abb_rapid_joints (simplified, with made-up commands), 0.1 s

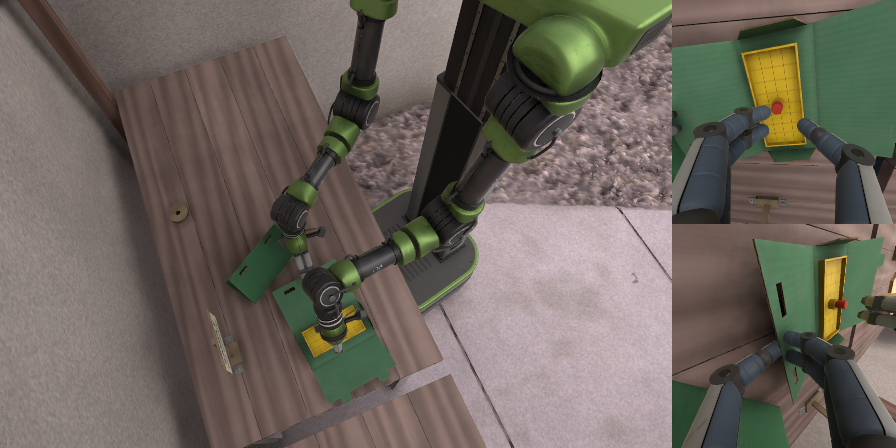R joints -26 8 84 -1 -89 -51, 503 56 898, 18 63 -75, 15 74 66, 0, tips 0 -9 145, 12 8 147, -12 8 146. L joints -5 9 91 -34 -89 -109, 532 236 928, -5 -7 -100, 35 93 -9, 30, tips 0 24 146, 12 -23 147, -12 -24 146. Torso joints 763. Base. Camera 639 476 2194, -20 -35 -91, -82 57 -3
T_ROB_R: MoveAbsJ [-25.7,8.0,84.0,-0.7,-89.4,-50.6], v10, fine, tool0;
T_ROB_R: g_MoveTo 0.0;
T_ROB_R: Set_thumb [0.0,-9.0,145.0];
T_ROB_R: Set_index [11.5,7.8,146.6];
T_ROB_R: Set_middle [-11.5,8.0,146.2];
T_ROB_L: MoveAbsJ [-4.5,8.6,90.6,-33.9,-89.4,-108.8], v10, fine, tool0;
T_ROB_L: g_MoveTo 29.8;
T_ROB_L: Set_thumb [0.0,23.6,145.5];
T_ROB_L: Set_index [11.5,-22.9,146.8];
T_ROB_L: Set_middle [-11.5,-23.8,146.5];
Set_torso [763.3];
Set_base [0.0,0.0,0.0];

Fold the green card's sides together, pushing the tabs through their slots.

T_ROB_R: MoveAbsJ [-25.5,7.9,84.1,-0.8,-89.5,-50.8], v30, fine, tool0;
T_ROB_R: Set_thumb [0.0,2.7,139.3];
T_ROB_R: Set_index [11.5,-3.0,142.0];
T_ROB_R: Set_middle [-11.5,-0.8,142.4];
T_ROB_L: MoveAbsJ [-8.6,6.4,91.1,-38.2,-86.5,-106.1], v200, fine, tool0;
T_ROB_L: g_MoveTo 24.1;
T_ROB_L: Set_thumb [0.0,19.6,144.5];
T_ROB_L: Set_index [11.5,-19.9,145.8];
T_ROB_L: Set_middle [-11.5,-20.8,145.5];
Set_base [0.1,0.1,0.0];
